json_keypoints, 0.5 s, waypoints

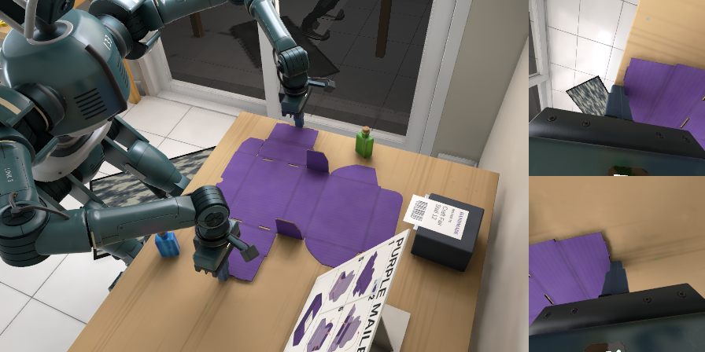R 524 -256 16, 0 -9 -100, 0 -100 9, 0. L 520 237 16, 1 9 -100, 0 -100 -9, 0. Base. Camera 854 -636 852, -31 59 -74, 92 38 -9
{"right": {"points": [523.8, -245.3, 135.4, 524.2, -246.5, 15.0, 524.3, -266.4, 16.9]}, "left": {"points": [518.9, 226.9, 136.0, 520.1, 227.5, 15.6, 520.1, 247.4, 17.3]}, "base": [0.0, 0.0, 0.000]}

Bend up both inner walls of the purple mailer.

{"right": {"points": [523.7, -241.8, 167.3, 524.1, -232.9, 47.2, 524.1, -252.9, 47.4]}, "left": {"points": [517.8, 224.1, 168.0, 519.0, 214.7, 47.9, 518.9, 234.7, 48.0]}}
